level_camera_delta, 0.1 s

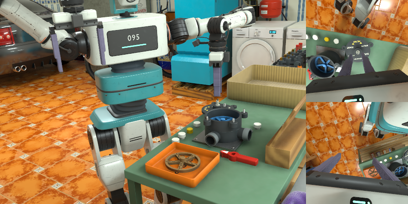R -247 220 1022, 0 100 0, 92 0 40, 128. L 230 414 1226, 0 100 -1, 31 1 95, 35. Camera 528, -2 34 94, 100 7 0

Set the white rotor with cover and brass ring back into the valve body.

R500500500500500500500 L500505504501502500500
